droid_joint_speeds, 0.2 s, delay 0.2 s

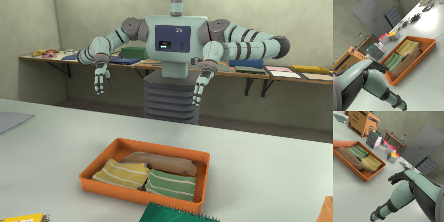R joints 31 54 -25 126 69 -91 81, 458 -194 208, 2 21 -98, 100 7 3, 81, tips 12 -9 104, 18 87 105, 3 88 105. L joints 54 70 -57 128 65 -80 97, 457 192 207, 2 -10 -99, -100 7 -3, 81, tips 12 9 104, 18 -86 105, 3 -88 105. Torso joints 284. Base. Camera 1253 263 470, -90 -22 -37, -25 97 3

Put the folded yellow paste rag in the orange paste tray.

[-0.03, 0.01, 0.01, 0.02, -0.01, 0.01, 0.00, 0.00, 0.000, 0.000, 0.000, 0.000, 0.000, 0.000, 0.000, 0.000, 0.000, 0.03, 0.01, 0.00, 0.00, 0.08, -0.01, -0.01, 0.00, 0.000, 0.000, 0.000, 0.000, 0.000, 0.000, 0.000, 0.000, 0.000, 0.000, 0.000, 0.000, 0.00]
